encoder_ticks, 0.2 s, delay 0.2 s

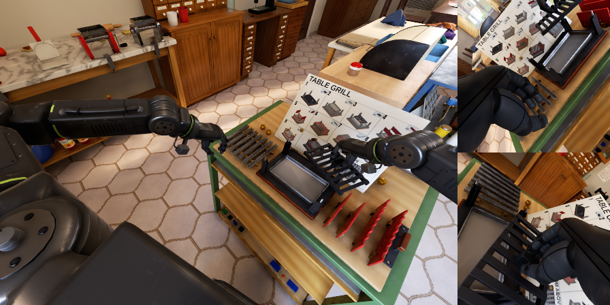R joints 80 38 -88 88 79 -44 3, 599 -79 185, 5 4 -100, 65 75 7, 5, tips 13 30 104, 20 47 105, 6 47 105, -8 36 47, -18 35 43. L joints 88 87 -99 131 72 -40 16, 431 258 214, 8 -6 -99, -82 57 -10, 16, tips 13 -25 104, 20 -53 105, 5 -54 105, -8 -34 55, -18 -33 50. Torso joints 732. Base. Head 29 49. Camera 123 39 640, 57 32 -75, 49 -87 0
2954,2477,1042,3051,2952,1547,2077,5,13,30,104,20,47,105,6,47,105,-8,36,47,-18,35,43,3048,3036,924,3537,2868,1596,2224,16,13,-25,104,20,-53,105,5,-54,105,-8,-34,55,-18,-33,50,732,0,0,2048,2383,2602

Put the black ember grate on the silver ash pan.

2930,2346,1079,2918,3117,1504,1779,0,16,50,96,18,37,102,4,38,101,-8,35,47,-18,35,43,3049,3037,924,3538,2869,1596,2224,16,12,-25,105,20,-53,105,5,-53,105,-9,-34,55,-18,-33,50,732,0,0,2048,2383,2602
